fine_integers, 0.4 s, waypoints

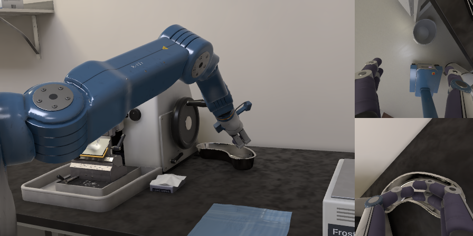R 607 -781 78, 51 -49 -71, -86 -22 -46, 0, tips 0 -8 129, 12 6 130, -12 3 129. L 659 225 98, 0 0 -100, 0 -100 0, 126, tips 0 75 145, 12 -74 147, -12 -74 147. Camera -579 -203 416, 93 -30 -19, -32 -95 -6
60719,-78137,7837,21236,-19487,11954,0,0,-847,12868,1152,609,13047,-1151,349,12920,65887,22480,9817,31408,-8,-40,12610,0,7515,14544,1152,-7409,14653,-1152,-7409,14653

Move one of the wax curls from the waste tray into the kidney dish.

62290,-79545,7219,21346,-18829,12508,35,0,-728,12846,1151,129,12737,-1152,352,12973,65884,22479,9836,31411,-8,-32,12610,0,7515,14544,1152,-7409,14653,-1151,-7409,14653
